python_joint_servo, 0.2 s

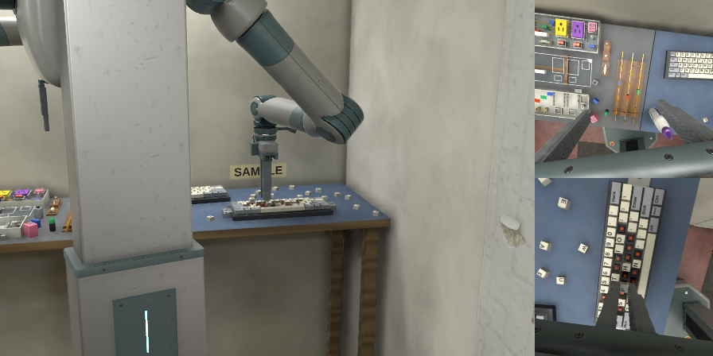R joints -16 44 7 109 44 -93 113, 358 -520 859, 0 0 -100, -96 26 0, 16. L joints 77 14 -87 96 77 -91 81, 568 -18 1073, 0 0 -100, 0 -100 0, 128. Torso joints 916. Base. Camera -1197 267 1334, 87 -44 -24, -45 -89 0
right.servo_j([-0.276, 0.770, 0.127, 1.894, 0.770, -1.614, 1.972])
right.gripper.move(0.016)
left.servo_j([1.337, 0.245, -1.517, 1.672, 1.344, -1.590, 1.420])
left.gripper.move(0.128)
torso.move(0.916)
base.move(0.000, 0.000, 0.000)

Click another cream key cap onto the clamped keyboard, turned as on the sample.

right.servo_j([-0.269, 0.758, 0.111, 1.871, 0.754, -1.596, 1.963])
right.gripper.move(0.010)
